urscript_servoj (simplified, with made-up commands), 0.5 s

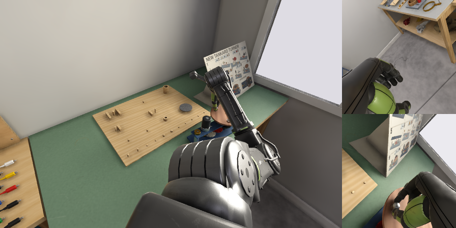R joints -35 38 78 104 18 -101 51, 61 -725 123, -1 0 -100, -31 -95 1, 3, tips 12 34 123, 16 58 125, 7 45 63, -10 43 56, -22 42 51. L joints -47 59 93 131 68 -109 41, 221 532 284, 1 1 -100, -71 -71 -1, 41, tips 15 -19 124, 21 -75 125, 4 -75 125, -13 -75 121, -28 -76 109. Torso joints 463. Base. Head -70 40. Camera 47 -80 592, 26 -72 -64, -94 -34 0
right: servoj([-0.6165, 0.6713, 1.3581, 1.8217, 0.3111, -1.7679, 0.8955])
right: rq_move(247)
right: set_thumb([0.012, 0.034, 0.123])
right: set_index([0.016, 0.058, 0.125])
right: set_middle([0.007, 0.045, 0.063])
right: set_ring([-0.010, 0.043, 0.056])
right: set_little([-0.022, 0.042, 0.051])
left: servoj([-0.8266, 1.0258, 1.6240, 2.2941, 1.1878, -1.9068, 0.7139])
left: rq_move(147)
left: set_thumb([0.015, -0.019, 0.124])
left: set_index([0.021, -0.075, 0.125])
left: set_middle([0.004, -0.075, 0.125])
left: set_ring([-0.013, -0.075, 0.121])
left: set_little([-0.028, -0.076, 0.109])
set_torso([0.463])
set_base([0.000, 0.000, 0.0000])
set_head([-1.2199, 0.6979])

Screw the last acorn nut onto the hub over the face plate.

right: servoj([-0.6424, 0.6541, 1.3741, 1.8348, 0.3560, -1.7256, 0.8479])
right: rq_move(255)
right: set_thumb([0.026, 0.055, 0.115])
right: set_index([0.019, 0.039, 0.117])
right: set_middle([0.007, 0.045, 0.062])
right: set_little([-0.022, 0.042, 0.050])
left: servoj([-0.8269, 1.0250, 1.6228, 2.2942, 1.1869, -1.9054, 0.7136])
left: rq_move(148)
left: set_ring([-0.012, -0.075, 0.121])
left: set_little([-0.028, -0.077, 0.109])
set_base([0.000, 0.000, -0.0001])
